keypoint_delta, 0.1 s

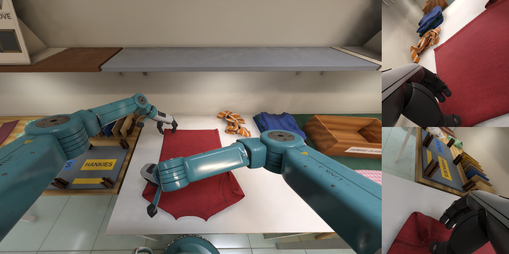R -136 497 186, 0 100 0, -81 0 59, 35, tips 15 22 124, 21 72 125, 4 72 125. L -125 514 464, 0 100 0, -97 0 -26, 35, tips 15 -22 124, 21 -72 125, 4 -72 125. Base. Head 0 46. Camera 1339, 0 72 70, 100 0 0

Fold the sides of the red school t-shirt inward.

R494513498494500499506500501t500499500i500500500m500501500 L501512498504500501496500499t500500500i500499500m500500500 B500500500 E500499
